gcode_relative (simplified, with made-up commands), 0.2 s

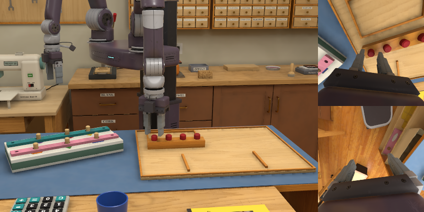R 323 -133 167, 0 0 -100, 0 100 0, 94. L 210 462 68, 0 0 -100, -51 86 1, 38. Base. Camera 925 1454 501, -57 -77 -27, -80 60 0

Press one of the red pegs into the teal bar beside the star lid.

T2 G91 G1 X0.6 Y0.4 Z-12.4 A-0.4 B0.3 C0.0 S38.0
